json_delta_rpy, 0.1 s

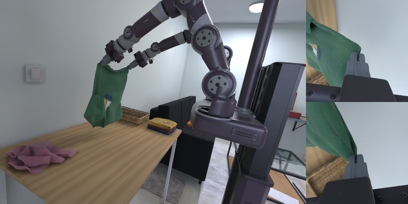R 639 -128 474, 77 8 -64, 64 -7 76, 3. L 639 128 474, 76 -8 -64, 62 -17 76, 2. Base. Camera 70 758 463, 37 -91 -19, -91 -40 14

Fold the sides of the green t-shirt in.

{}
